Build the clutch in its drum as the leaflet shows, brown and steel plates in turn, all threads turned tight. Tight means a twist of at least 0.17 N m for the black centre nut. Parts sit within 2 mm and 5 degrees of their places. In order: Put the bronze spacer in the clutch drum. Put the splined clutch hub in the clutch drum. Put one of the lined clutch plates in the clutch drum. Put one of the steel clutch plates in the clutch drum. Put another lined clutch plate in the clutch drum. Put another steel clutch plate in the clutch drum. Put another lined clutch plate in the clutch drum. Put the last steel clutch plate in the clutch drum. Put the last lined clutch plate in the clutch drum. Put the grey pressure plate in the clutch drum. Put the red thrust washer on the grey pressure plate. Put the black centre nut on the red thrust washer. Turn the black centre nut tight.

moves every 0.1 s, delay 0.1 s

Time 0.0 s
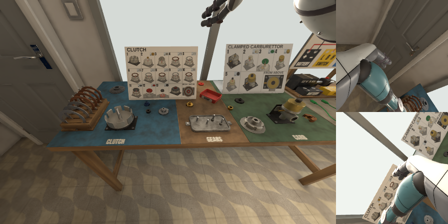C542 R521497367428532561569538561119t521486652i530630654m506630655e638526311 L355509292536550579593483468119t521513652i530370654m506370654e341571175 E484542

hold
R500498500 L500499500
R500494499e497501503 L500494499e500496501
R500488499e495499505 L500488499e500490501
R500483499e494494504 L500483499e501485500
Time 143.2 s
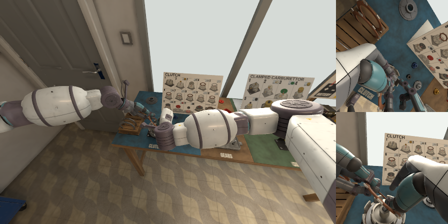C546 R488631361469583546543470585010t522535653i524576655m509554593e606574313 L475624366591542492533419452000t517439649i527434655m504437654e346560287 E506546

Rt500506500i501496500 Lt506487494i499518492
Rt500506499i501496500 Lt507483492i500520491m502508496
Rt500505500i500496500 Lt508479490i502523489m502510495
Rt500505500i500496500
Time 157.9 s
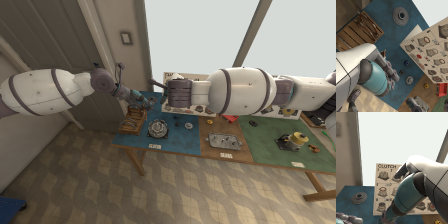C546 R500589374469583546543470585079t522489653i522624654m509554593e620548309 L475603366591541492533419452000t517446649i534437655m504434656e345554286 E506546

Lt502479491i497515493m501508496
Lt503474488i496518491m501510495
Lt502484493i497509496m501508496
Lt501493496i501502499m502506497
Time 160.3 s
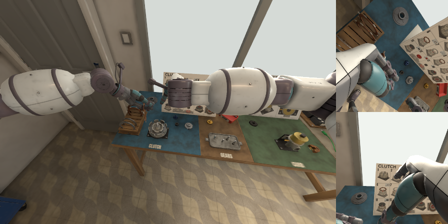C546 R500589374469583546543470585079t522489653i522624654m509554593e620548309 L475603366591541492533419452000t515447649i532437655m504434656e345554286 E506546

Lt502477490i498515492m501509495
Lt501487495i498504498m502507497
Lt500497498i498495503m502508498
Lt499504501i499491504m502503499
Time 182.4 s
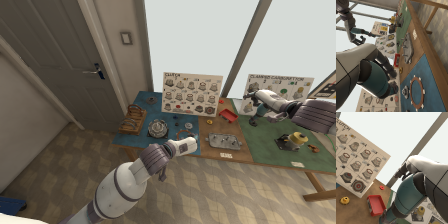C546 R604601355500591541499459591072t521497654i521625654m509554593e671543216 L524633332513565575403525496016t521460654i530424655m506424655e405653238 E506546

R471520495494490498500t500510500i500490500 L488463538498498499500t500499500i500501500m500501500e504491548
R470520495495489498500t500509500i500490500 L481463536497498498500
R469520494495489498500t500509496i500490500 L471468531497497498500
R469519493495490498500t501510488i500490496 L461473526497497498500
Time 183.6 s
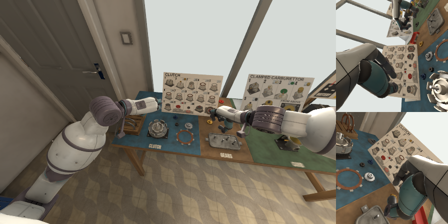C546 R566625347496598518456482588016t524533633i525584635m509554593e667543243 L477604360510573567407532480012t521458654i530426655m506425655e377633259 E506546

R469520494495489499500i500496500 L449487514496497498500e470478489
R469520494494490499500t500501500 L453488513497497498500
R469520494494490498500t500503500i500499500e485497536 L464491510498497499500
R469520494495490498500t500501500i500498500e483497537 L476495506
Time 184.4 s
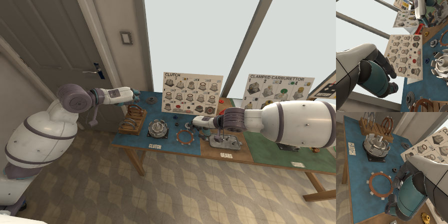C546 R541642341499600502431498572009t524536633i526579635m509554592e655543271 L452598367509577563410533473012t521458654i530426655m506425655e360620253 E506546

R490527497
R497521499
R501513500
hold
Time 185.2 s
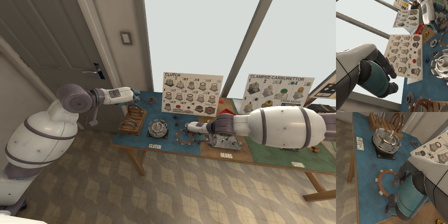C546 R537653340499600500428500570010t524537633i526580635m509554593e650549278 L452598367509577563410533473012t521458654i530426655m506425655e360620253 E506546

R500522505
R500517503
R500510500
L500500499
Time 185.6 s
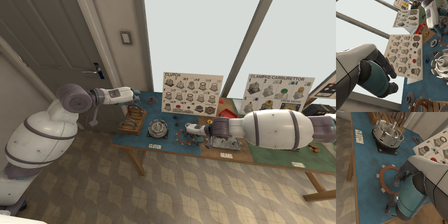C546 R537661342500600500429500570010t524537633i526580635m509554593e648552280 L452598367509577563410533473012t521458654i530426655m506425655e360620253 E506546

hold
hold
R500501500
R500502500
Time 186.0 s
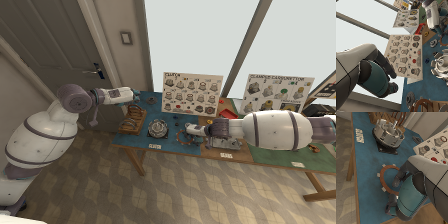C546 R537661342500600500429500570010t524537633i526580635m509554593e648553280 L452598367509577563410533473012t521458654i530426655m506425655e360620253 E506546

R500504500
R500504500
R500505500
R500505500
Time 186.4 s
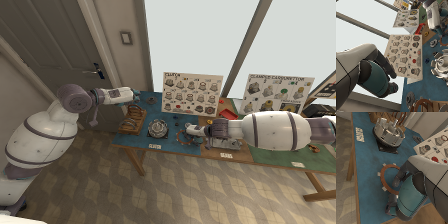C546 R537662342500600500429500570009t524537633i526580635m509554593e648554280 L452598367509577563410533473012t521458654i530426655m506425655e360620253 E506546

R500500500
hold
Ri499501501
R500500500
Ri499501501
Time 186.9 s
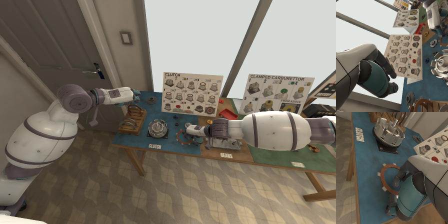C546 R537662342500600500429500570010t524537633i526580635m509554593e648554280 L452598366509577563410533473012t521458654i530426655m506425655e360620253 E506546

hold
Rt500501500i500499501
Rt500505500i500495500
hold
Ri501495500
Rt500502500i501495500
Rt500502500
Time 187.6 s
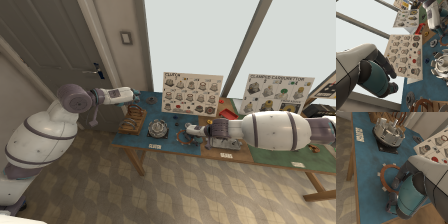C546 R537662342500600500429500570003t524541633i527575635m509554593e648554280 L452598366509577563410533473012t521458654i530426655m506425655e360620253 E506546

Rt500503500i500495500
Rt500503500i500496500
Rt500504500i500496500
Rt500500499i500499499
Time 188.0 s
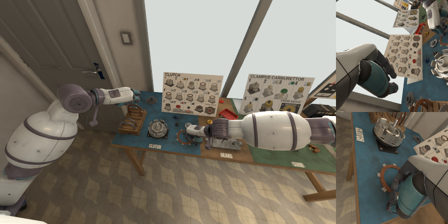C546 R537662342500600500429500570000t524543633i527570635m509554593e648554280 L452598367509577563410533473012t521458654i530426655m506425655e360620253 E506546

Rt501503498i501498498m500500498
Rt501505497i501496497m500499496
R500501500
Ri500495498m500500496
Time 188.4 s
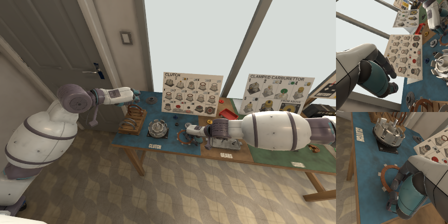C546 R537662342500600500429500570000t524543633i528569635m509554591e648554280 L452598366509577563410533473012t521458654i530426655m506425655e360620253 E506546

Ri501495498m500500496
Rm500500496
Rm500500496
hold
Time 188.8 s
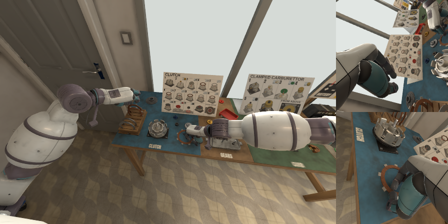C546 R537662342500600500429500570000t524543633i528569635m509553586e648554280 L452598367509577563410533473012t521458654i530426655m506425655e360620253 E506546

Rm500500496
hold
Rm500501497
hold
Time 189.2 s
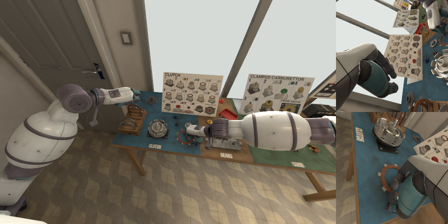C546 R537662342500600500429500570000t524543633i528569635m509554581e648554280 L452598367509577563410533473012t521458654i530426655m506425655e360620253 E506546

hold
R500497500t500506498m500501499
R500494500
R500491500
R500490500
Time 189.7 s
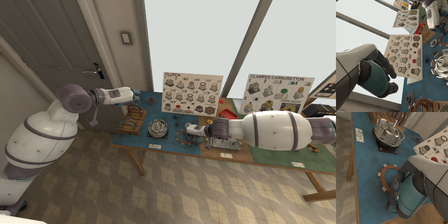C546 R537661342500600500429500570000t524544633i528570635m509555579e648554280 L452598366509577563410533473012t521458654i530426655m506425655e360620253 E506546

R500488500
R500484500
R500474500
R499464500e503475498
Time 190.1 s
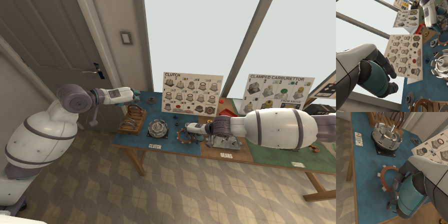C546 R537656342500600500429500570000t524544633i528570636m509555579e649551279 L452598366509577563410533473012t521458654i530426655m506425655e360620253 E506546

R499458501
R499458500
R500458500
R500459500e501475495
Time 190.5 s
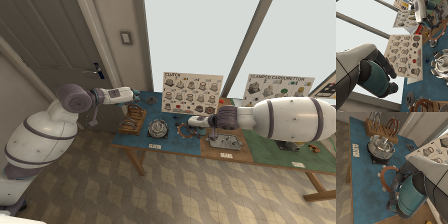C546 R537640342500600500429500570000t524544633i528570636m509555579e651541277 L452598366509577563410533473012t521458654i530426655m506425655e360620253 E506546

R500466500e501477496
R499475500
R500489500
R500495501
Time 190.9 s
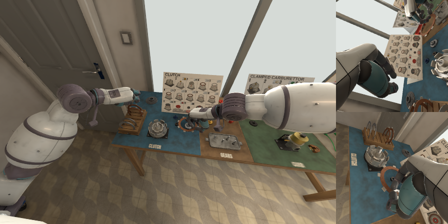C546 R537626342500600500429500570000t524544633i528570636m509555579e652532275 L452598366509577563410533473012t521458654i530426655m506425655e360620253 E506546

hold
hold
hold
L501500500
L503500500499500499500
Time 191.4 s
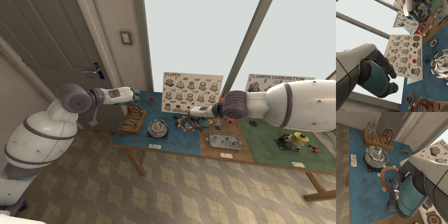C546 R537625342500600500429500570000t524544633i528570636m509555579e652531275 L452597366509577563410533473012t521458654i530426655m506425655e360620253 E506546

L506500499497500498500e499496504
L509500499495500497500e497493506
L511500499494500495500e496492508
L514501498492500494500e497492511
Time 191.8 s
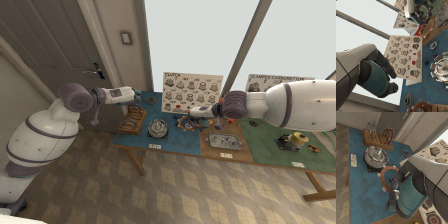C546 R537625342500600500429500570000t524544633i528570636m509555579e652531275 L454598366511579561411534471012t521458654i530426655m506425655e360619255 E506546

L516500497491500494500e496491513
L518499497490499493500e496488515
L519501496487498492500e495486516
L519500496486498492500e495484517
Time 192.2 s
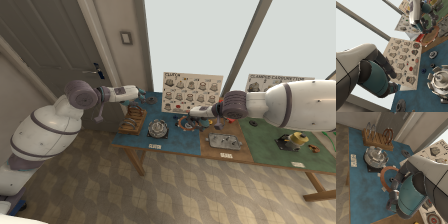C546 R537625342500600500429500570000t524544633i528570636m509555579e652531275 L461598365518585550414538466012t521458654i530426655m506425655e358615260 E506546

L520500495484498491500e494482518
L519502494483497491500e493480517
L518502494481496492500e493479518
L517501494480494492500e493477518
